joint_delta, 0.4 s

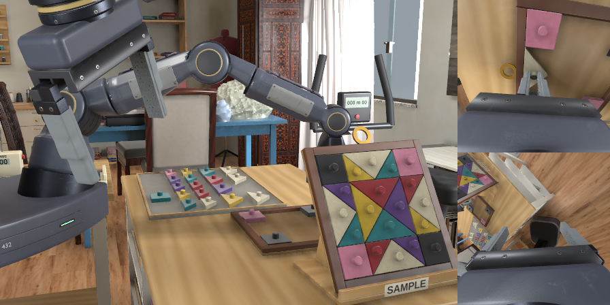R joints 6 43 9 42 -3 95 -3, 603 -236 1125, 0 39 -92, 4 -92 -39, 110. L joints 21 63 -17 43 -3 65 -71, 595 487 835, 0 0 -100, -70 -71 0, 14. Torso joints 530. Base. Camera 919 -591 1197, -48 86 -19, 87 49 -1

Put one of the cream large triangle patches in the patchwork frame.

L500500500499500502500515 B500500500
